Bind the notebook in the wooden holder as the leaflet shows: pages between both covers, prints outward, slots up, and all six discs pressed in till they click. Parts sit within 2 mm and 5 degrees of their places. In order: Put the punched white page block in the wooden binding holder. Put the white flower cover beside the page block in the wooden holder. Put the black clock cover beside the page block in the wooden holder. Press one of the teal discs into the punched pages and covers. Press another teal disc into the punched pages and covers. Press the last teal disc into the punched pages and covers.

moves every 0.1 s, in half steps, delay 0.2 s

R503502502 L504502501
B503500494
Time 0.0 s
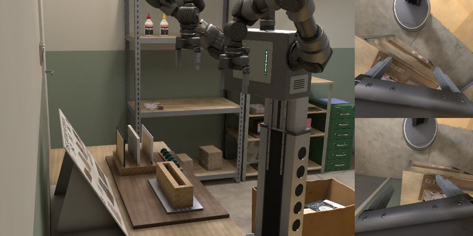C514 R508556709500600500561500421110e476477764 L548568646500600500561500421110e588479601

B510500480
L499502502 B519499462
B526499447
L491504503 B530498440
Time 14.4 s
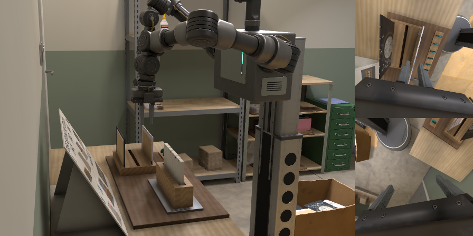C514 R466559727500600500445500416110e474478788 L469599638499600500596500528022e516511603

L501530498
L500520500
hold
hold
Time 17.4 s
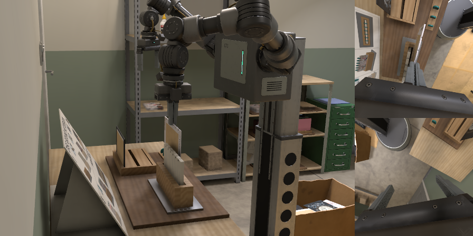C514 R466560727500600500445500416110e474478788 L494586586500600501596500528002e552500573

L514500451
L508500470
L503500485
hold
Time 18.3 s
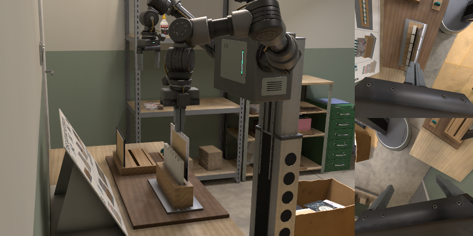C514 R466559727500600500445500416110e474478788 L498586568500600500596500528002e558502569

L489504498
L496508499
L500514500
L502524501
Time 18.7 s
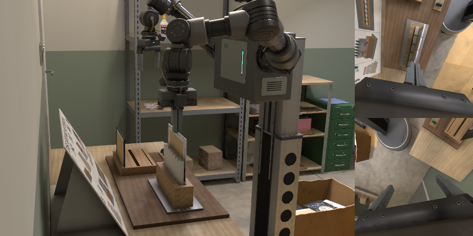C514 R466560727500600500445500416110e474478788 L496586568500600500596500528002e556502570

L500532500
L500538500
L500540500
L500538500
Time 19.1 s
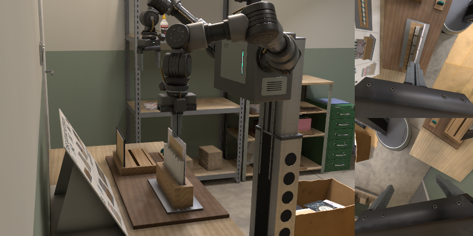C514 R466559727500600500445500416110e474478788 L496592568500600500596500528002e555506569

L500532500
L501524498
L500516500
L500510500
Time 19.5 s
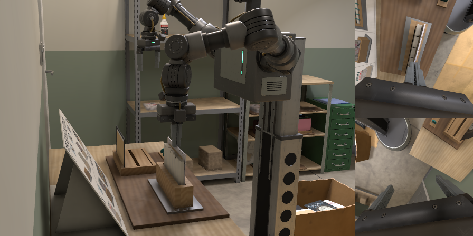C514 R466559727500600500445500416110e474478788 L496598568500600500596500528002e554509568

L500506500
hold
hold
hold
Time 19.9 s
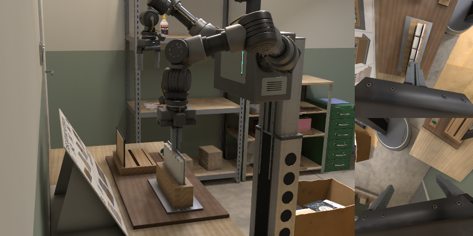C514 R466559727500600500445500416110e474478788 L496601568500600500596500528002e554510568

L502500501500502500514
hold
L500500500
hold
L500494500
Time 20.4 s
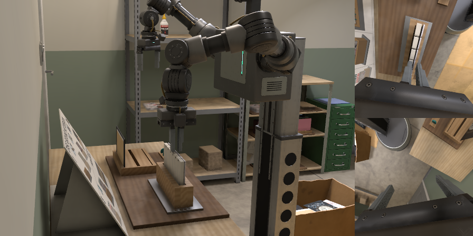C514 R466559727500600500445500416110e474478788 L496601568500600500596500527016e554511568

L499484502
L492480512500500500506
L479484527
L463490548
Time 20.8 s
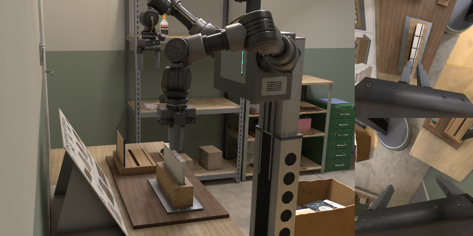C514 R466559727500600500445500416110e474478788 L496599568500600500596500527021e554510568

L446496565
L436500580e435494543
L430502586e429494551
L431502588
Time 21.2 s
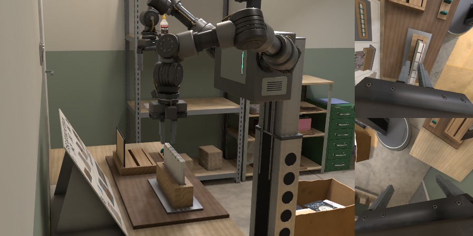C514 R466559727500600500445500416110e474477788 L486598580500600500596500527022e544508574

L431502588
L431500588
L428500589
L428502589
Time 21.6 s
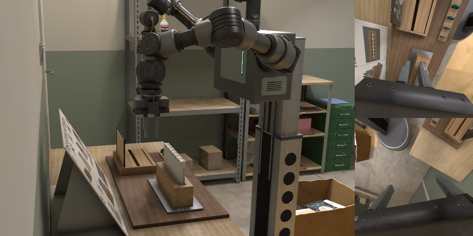C514 R466559727500600500445500416110e474477788 L472598598500600500596499527022e529509586

L430502590
L432502587
L432500587499498502500
L437500578
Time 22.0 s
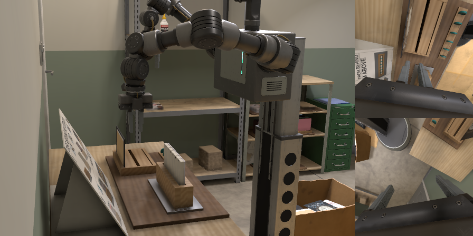C514 R466560727500600500445500416110e474477788 L460598613501600500596499527022e519510598

L447500568
L459500550
L473500533
L486500517
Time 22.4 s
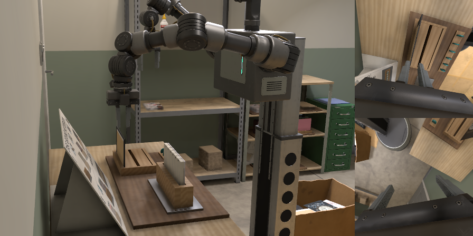C514 R466560727500600500445500416110e474477788 L447598629500600500596500528022e507514620

hold
hold
hold
hold
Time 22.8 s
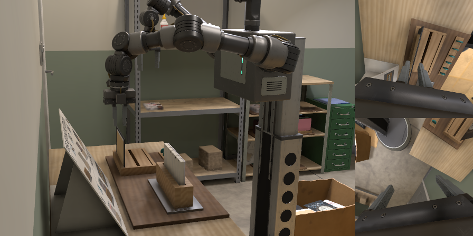C514 R466559727500600500445500416110e474477788 L445599632500600500596500528022e506515623

L500514500
L500528500
L501536498
L501532498
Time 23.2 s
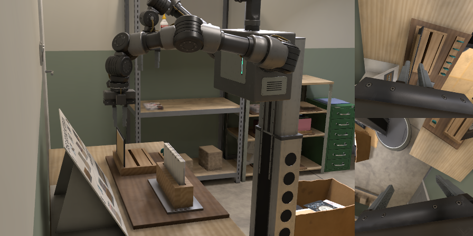C514 R466559727500600500445500416110e474477788 L445600632500600500596500528022e506515623

L501522498
hold
hold
L502498501500500500478
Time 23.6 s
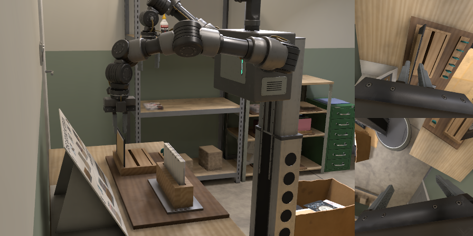C514 R466559727500600500445500416110e474478788 L445606631500600500596500528022e505519622

hold
hold
hold
L500500500
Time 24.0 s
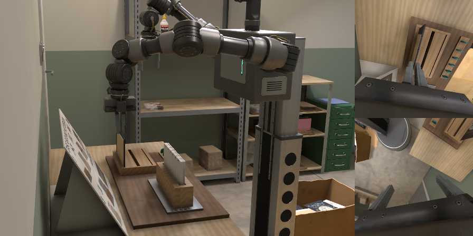C514 R466559727500600500445500416110e474477788 L445606631500600500596500528002e505519622

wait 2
L500490500
L500474500
L500448500
L502426501
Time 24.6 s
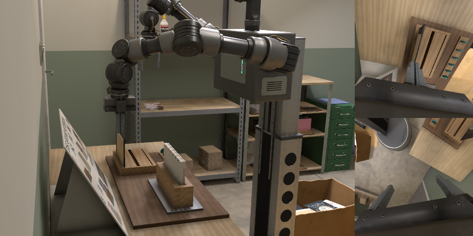C514 R466560727500600500445500416110e474478788 L445604631500600500596500528002e505518622

L506414499500492500500
L508418498500480500500
L513442495500458500500e516460494
L518468491500438500500e517468482
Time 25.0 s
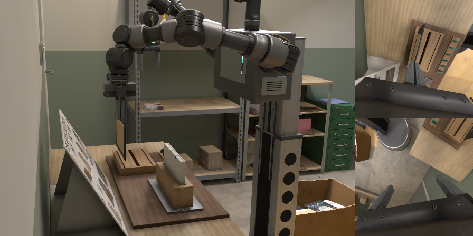C514 R466559727500600500445500416110e474477788 L446590631500600500595500531002e507511623

L525488488501424498500e518480469
L528496487501418498500e519484465
L528500487500416500500e520488463
L528500487500414500500e520488463
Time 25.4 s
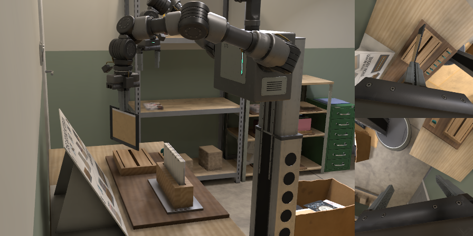C514 R466559727500600500445500416110e474477788 L450584629500600500568500574002e511504618

L528498490500412500500e521488466
L528498490500412500500e520492467
L529500488500414500500e517492471
L528500487500414500500e518494469
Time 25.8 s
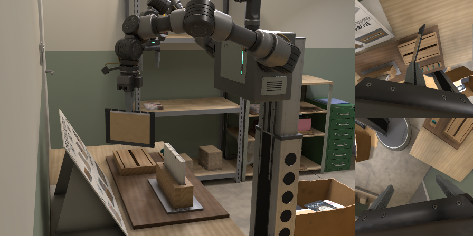C514 R466559727500600500445500416110e474477788 L455584627500600500522500598002e514502613

L528500487500414500500e518490473
L528500487500414500500e519494472
L528500487501414498500e518496473
L528500490501414498500e520494475
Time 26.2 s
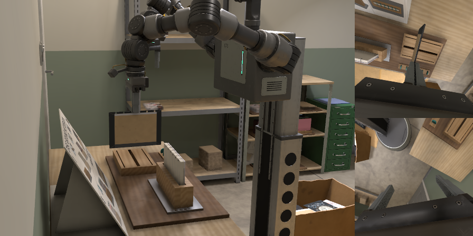C514 R466559727500600500445500416110e474478788 L461584625500600500463500593002e518500607

L528500490500414500500e520494475
L528498487500412500500e521490476
L528498487500412500500e520496475
L529500488501414498500e520500475
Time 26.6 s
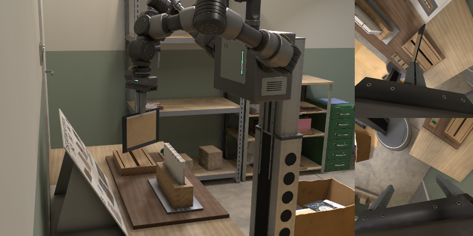C514 R466559727500600500445500416110e474478788 L466584623500600500417500556002e522499601

L528500490500416500500e519494479
L525500488500422500500e518494481
L521500483500438500500
L522502474501456498500
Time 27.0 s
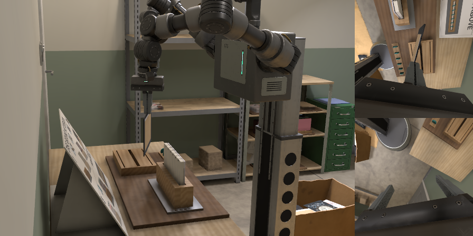C514 R466559727500600500445500416110e474478788 L471584620500600500400500501002e526498596

L524500451501474498500
L527502424
L530502402
L533502394
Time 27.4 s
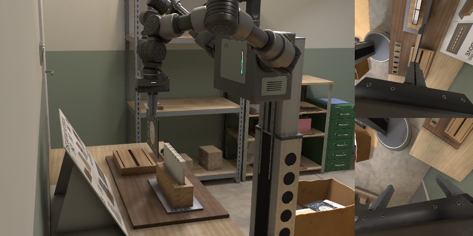C514 R466560727500600500445500416110e474478788 L476584613500600500404500473002e530499591

L533502390497500501500e551500457
L533502390e549498463
L532500391
L532502396
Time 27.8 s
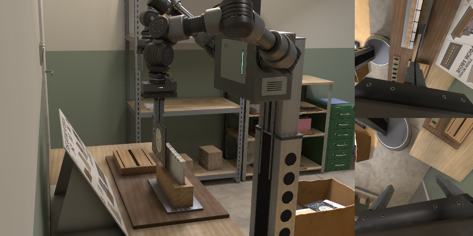C514 R466559727500600500445500416110e474478788 L482585592500600500404500473002e540500581

L529502406
L524502422
L516500448
L508498470
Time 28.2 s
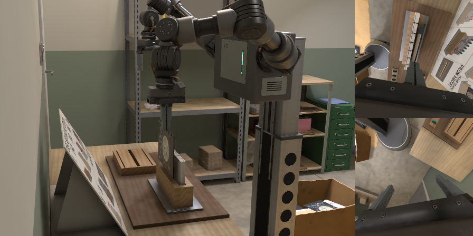C514 R466559727500600500445500416110e474478788 L489586572500600500404500473002e548501575

L503498488
hold
hold
hold
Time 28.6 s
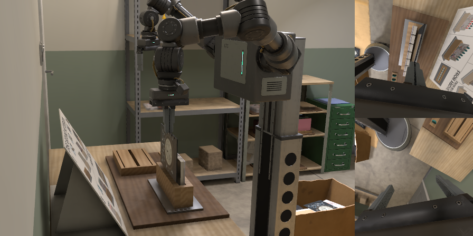C514 R466559727500600500445500416110e474478788 L490585566500600500404500473002e550502573

L508500503
L513502506
L514502507
L511504505
L506510502
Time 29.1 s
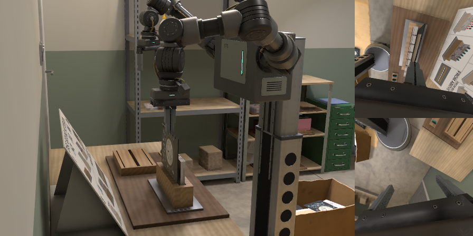C514 R466560727500600500445500416110e474478788 L491586566500600499404500473002e551502573

L502516501
L500524500
L500530500
L502538501e496516495
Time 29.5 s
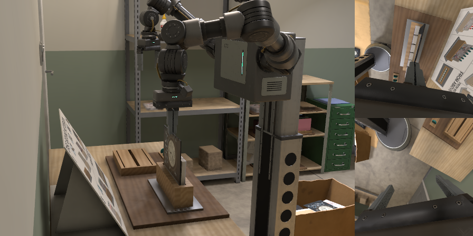C514 R466559727500600500445500416110e474478788 L493588567500600499404500473002e552503571

L500544500e496518495
L500540500
L500532500
L500524500
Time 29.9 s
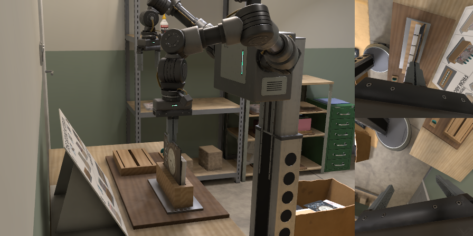C514 R466559727500600500445500416110e474477788 L493595567500600499404500473002e551506571

L500518500
L500512500
L500506500
hold
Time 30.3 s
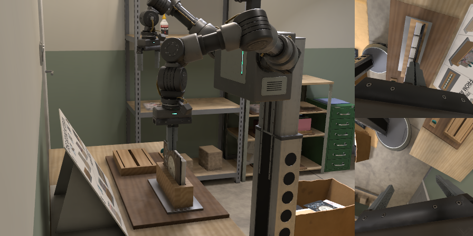C514 R466559727500600500445500416110e474478788 L493601567500600499404500473002e551510570

hold
L501500503500500500514
hold
hold
hold
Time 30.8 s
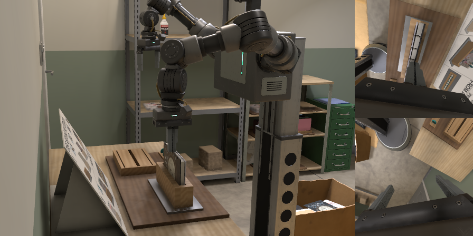C514 R466559727500600500445500416110e474478788 L493601567500600499404500473002e551510570

L500498500
L500488500
L501480503500502500500
L499480516500514500500
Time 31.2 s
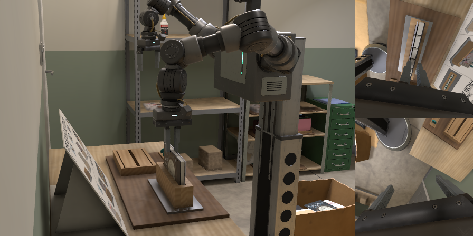C514 R466559727500600500445500416110e474478788 L493601567500600500404500473016e551510570

L500486532500528500504
L501492549500542500500
L501496563500554500500
L500498572500562500497
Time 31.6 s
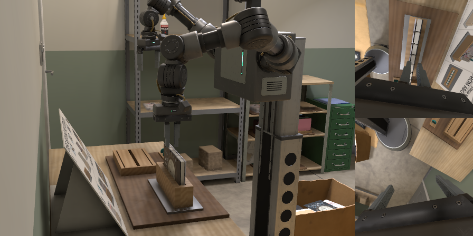C514 R466559727500600500445500416110e474478788 L493598570500600500402500482016e551508570

L499500574500566500500e487498508
L499500577501566498500e482498512
L500500575501566498500e480492515
L500500575500564500500e477486520
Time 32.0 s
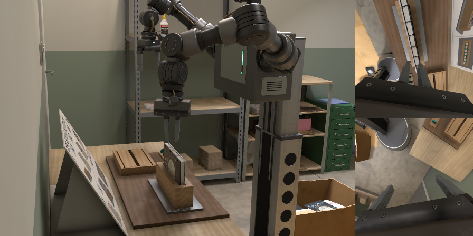C514 R466559727500600500445500416110e474478788 L492597584500600499403500522017e549506572

L502506576502564501500e474490521
L506522574501560498500
L509540573501558498500
L511556570500552500500
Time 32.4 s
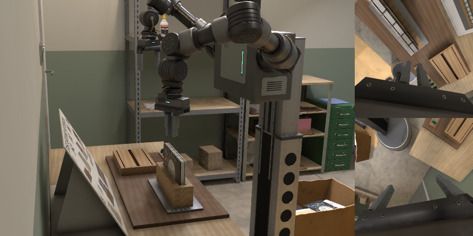C514 R466559727500600500445500416110e474477788 L493598601500600500426500567017e543504577

L512566568502548501500
L515570563502544501500
L514570558502540501500
L511568544500530500500e462542520
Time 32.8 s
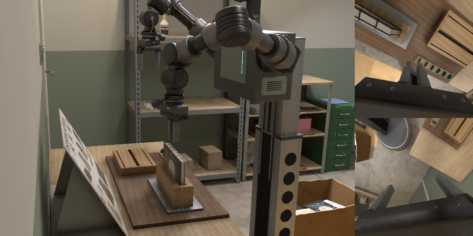C514 R466560727500600500445500416110e474477788 L495610614500600500454500589017e534511581

L507564529500520500500e469538518
L503548514
L502532504
L500514500
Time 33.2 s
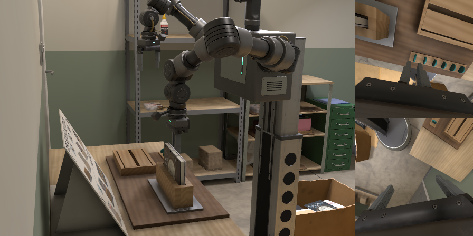C514 R466559727500600500445500416110e474477788 L497623623500600500472500596017e528518584

L503506499500500500500
L500500500
hold
hold
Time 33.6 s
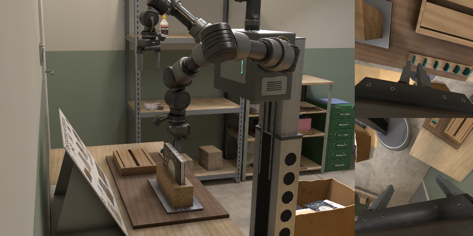C514 R466559727500600500445500416110e474477788 L497626623500600500472500596017e528520584

L500506500
L500516500e502522494
L500530500e502542489
L501538498
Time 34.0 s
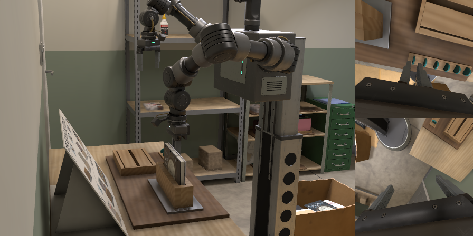C514 R466559727500600500445500416110e474477788 L497626623500600500472500596017e527520584

L499534497
L500524500
hold
hold
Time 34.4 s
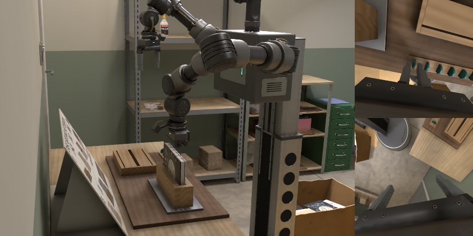C514 R466559727500600500445500416110e474478788 L497633622500600500472500596017e527529583

L500500500
L500500500500500500483
hold
L500500500
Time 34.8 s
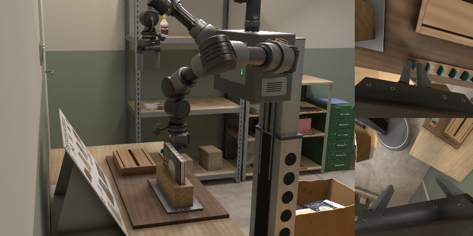C514 R466559727500600500445500416110e474478788 L497634623500600500472500596017e527529583

hold
hold
hold
L500490500
L501474498
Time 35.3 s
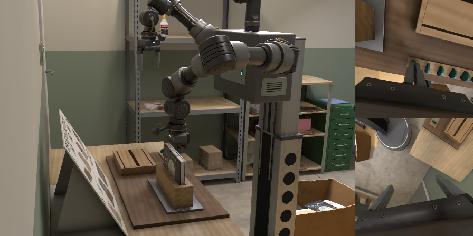C514 R466559727500600500445500416110e474478788 L497634623500600500472500596004e527529583

L498450496
L497432491
L489416473
L482410454
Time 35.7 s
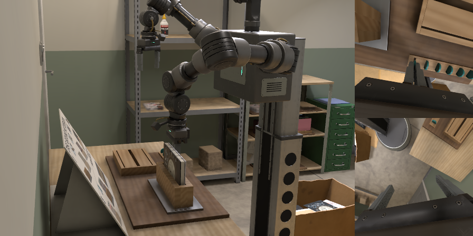C514 R466559727500600500445500416110e474478788 L496626622500600500472500596004e529523582

L478408444
L478408439e538438487
L477410434e538440490
L481420427e538450490
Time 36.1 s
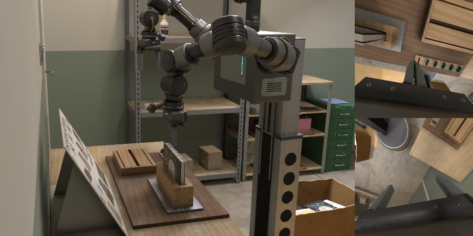C514 R466559727500600500445500416110e474478788 L492607612500600500472500596004e537511579

L492442415e543468483
L504462401e544482477
L513484391e546496471
L520498388e543504471
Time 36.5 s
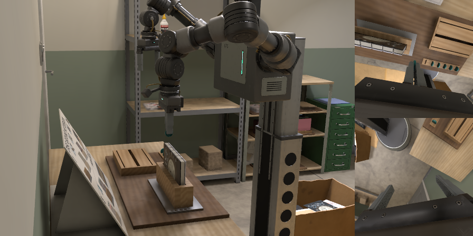C514 R466560728500600500445500416110e474478788 L490595595500600500472500596004e545503576

L522502389
L522502389
L521502394
L520502398
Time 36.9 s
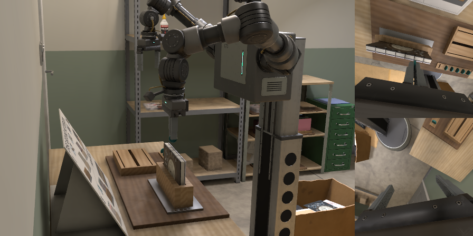C514 R466559727500600500445500416110e474478788 L494594575500600501472500596004e551504572

L518504409
L514506425e511520488
L509508451
L506510473
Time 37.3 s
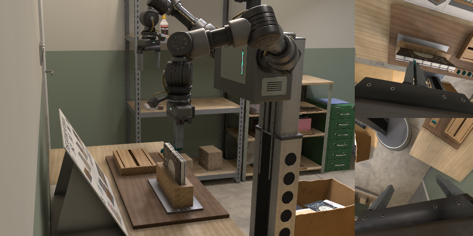C514 R466559727500600500445500416110e474478788 L498595554500600500472500596004e556508568

L503508488
hold
hold
hold
